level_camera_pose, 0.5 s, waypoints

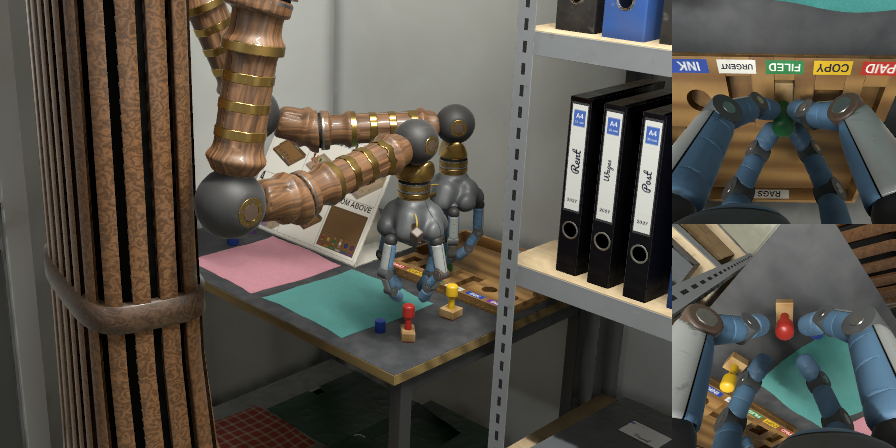R 146 735 1729, 0 100 0, -70 0 72, 47, tips 0 -33 178, 33 0 179, 0 33 179, -33 0 179. L 252 769 2008, 1 100 0, -100 1 3, 18, tips 0 18 178, 19 0 179, 0 -19 179, -19 0 178. Base. Camera 841, 0 33 94, 100 -1 0
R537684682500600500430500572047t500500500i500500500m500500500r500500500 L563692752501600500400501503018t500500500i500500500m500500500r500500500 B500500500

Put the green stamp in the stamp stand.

R536694683500600500430499572032t500508500i493500500m500493500r507500500 L563692752501600500400501503026t500505500i505500500m500495500r495500500
